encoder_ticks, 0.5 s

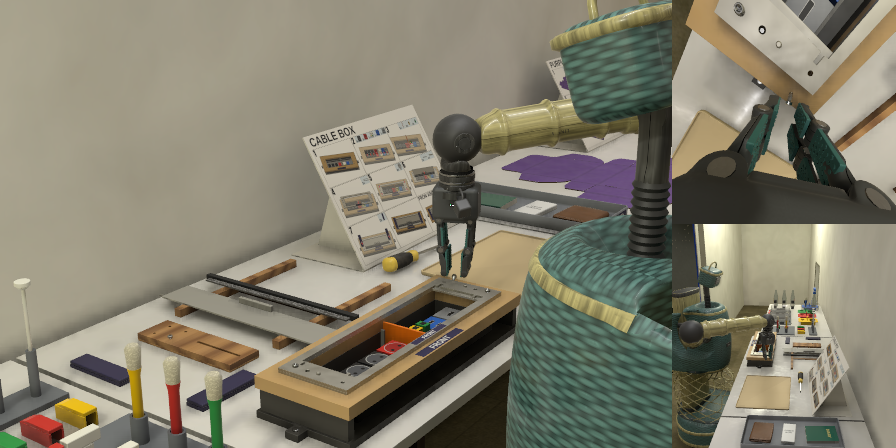R joints 129 52 64 123 113 84 116, 588 -202 91, 0 0 -100, 79 61 -1, 22. Torso joints 366. Base. Camera -621 964 698, 77 -57 -30, -60 -80 -2
3521,2645,2780,3442,3337,3006,3367,22,366,0,0,2048

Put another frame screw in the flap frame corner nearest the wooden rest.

3517,2646,2776,3446,3331,3000,3368,22,366,0,0,2048
